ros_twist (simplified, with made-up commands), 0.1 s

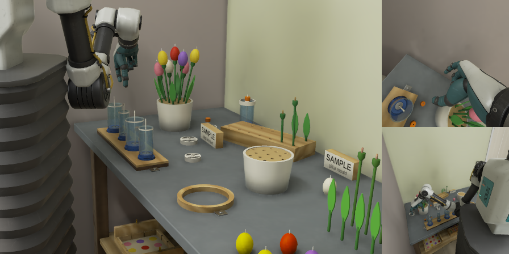R 482 -218 157, 1 -10 -99, 91 41 -3, 47, tips 22 2 124, 21 91 125, 6 37 68, -10 34 64, -20 35 58. Base. Camera -1243 -568 523, 96 7 -29, 8 -100 1

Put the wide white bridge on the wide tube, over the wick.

twist: {linear: {x: 0.003, y: -0.019, z: -0.007}, angular: {x: 0.00, y: 0.00, z: 0.00}}
gripper: {position: 0.047}
thumb: {thumb_x: 0.000, thumb_y: 0.000, thumb_z: 0.000}
index: {index_x: 0.000, index_y: 0.000, index_z: 0.000}
middle: {middle_x: 0.000, middle_y: 0.000, middle_z: 0.000}
ring: {ring_x: 0.000, ring_y: 0.000, ring_z: 0.000}
little: {little_x: 0.000, little_y: 0.000, little_z: 0.000}
cmd_vel: {linear: {x: 0.000, y: 0.000}, angular: {z: 0.00}}
